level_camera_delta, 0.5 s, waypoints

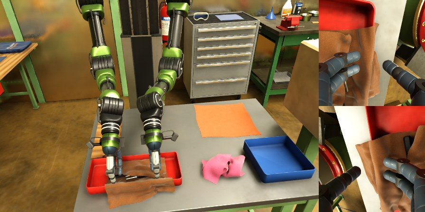R -177 631 550, 4 93 -37, 0 37 93, 35, tips 0 -26 144, 12 27 146, -12 26 146. L -35 630 567, 4 93 -35, 9 -36 -93, 36, tips 0 26 144, 12 -27 146, -12 -27 146. Base. Camera 1560, -2 54 84, 100 4 0

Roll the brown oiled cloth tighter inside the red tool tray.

R500523492503495504489t500507499i500493499m500495499 L501517496508500501495t500498502i500504501m500504501 B500500500
